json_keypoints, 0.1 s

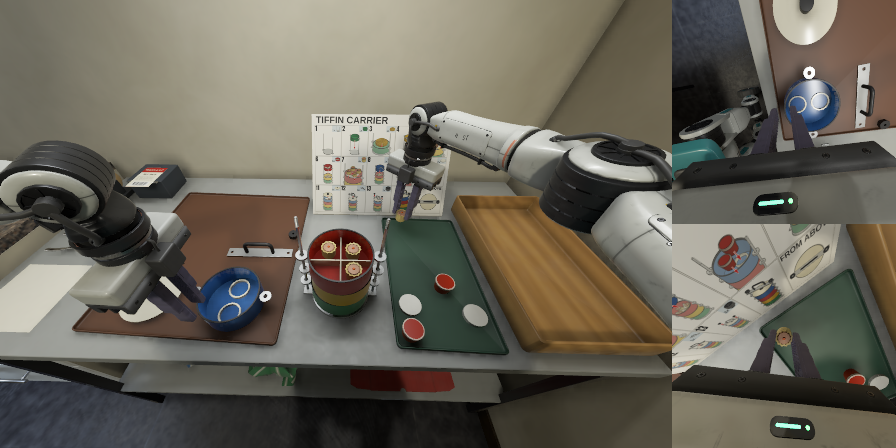R 637 -193 67, 0 0 -100, -71 -70 0, 29. L 327 254 123, 0 0 -100, 100 -6 0, 22. Base. Head 0 45. Camera 152 0 502, 71 0 -71, 0 -100 0
{"right": {"points": [636.9, -192.8, 186.9, 653.9, -176.0, 66.8, 619.1, -210.1, 67.0]}, "left": {"points": [327.6, 254.1, 242.6, 348.4, 252.3, 122.6, 306.5, 254.9, 122.6]}, "base": [0.0, 0.0, 0.000], "head": [-0.001, 0.786]}

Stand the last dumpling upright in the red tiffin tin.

{"right": {"points": [610.8, -173.4, 226.3, 627.5, -156.6, 106.2, 592.9, -190.6, 106.4]}, "left": {"points": [327.4, 254.0, 242.7, 348.2, 252.3, 122.7, 306.3, 254.9, 122.8]}}
